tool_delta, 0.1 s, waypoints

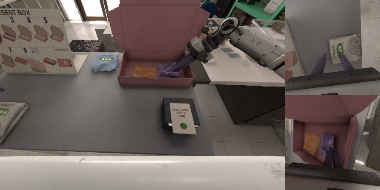R 187 387 446, -56 83 7, 83 56 -1, 6. L -591 330 230, 1 100 0, -5 0 -100, 51. Base. Head 0 55. Camera 1221, 0 82 57, 100 0 0

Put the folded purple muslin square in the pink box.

R500501501500500500498 L500500500500500499500 B500500500 E501500
